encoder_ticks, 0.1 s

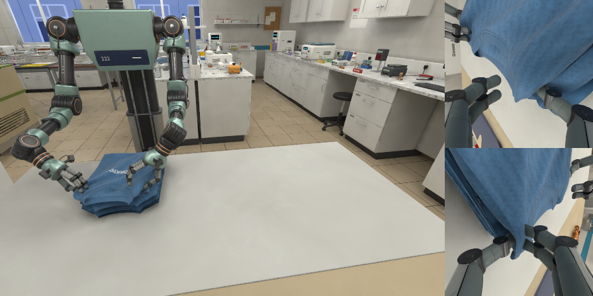R joints 13 7 72 54 -72 -80, 552 -134 894, 28 68 -67, 26 62 74, 1, tips 0 -9 144, 12 9 145, -12 9 146. L joints 15 -2 74 40 -74 -75, 558 74 900, 26 -64 -72, -27 67 -69, 49, tips 0 34 146, 12 -33 147, -12 -33 147. Torso joints 861. Base. Camera 1254 300 1412, -87 12 -48, 14 99 -1
2200,2130,2866,2662,1227,1140,1,0,-9,144,12,9,145,-12,9,146,2217,2029,2887,2505,1208,1198,49,0,34,146,12,-33,147,-12,-33,147,861,0,0,2048

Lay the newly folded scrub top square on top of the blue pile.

2200,2130,2866,2662,1227,1140,0,0,4,138,12,-1,141,-12,-2,141,2216,2032,2885,2510,1210,1195,42,0,30,145,12,-29,146,-12,-29,146,861,0,0,2048
